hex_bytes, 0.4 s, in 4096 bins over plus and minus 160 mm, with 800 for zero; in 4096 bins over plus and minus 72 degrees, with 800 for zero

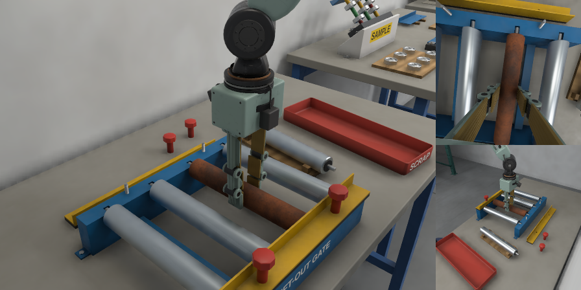R 54 527 704, 0 100 0, 68 0 73, 46. Base. Camera 611, 0 51 86, 100 1 0

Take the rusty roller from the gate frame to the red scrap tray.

7FC7FC7857FB8467FAC9F800800800
